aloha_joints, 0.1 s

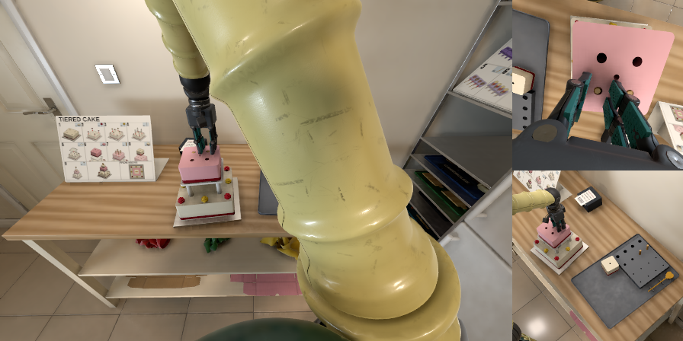R joints 154 -12 -17 106 22 -53 17, 702 -279 250, 0 0 -100, 66 75 1, 31. Torso joints 555. Base. Head -37 38. Camera 119 -53 616, 62 -48 -62, -61 -80 0
[2.681, -0.202, -0.290, 1.857, 0.391, -0.917, 0.291, 0.28, 0.555, 0.000, 0.000, 0.000, -0.651, 0.668]

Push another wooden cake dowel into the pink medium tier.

[2.689, -0.201, -0.294, 1.851, 0.386, -0.930, 0.292, 0.28, 0.556, 0.000, 0.000, 0.000, -0.649, 0.668]
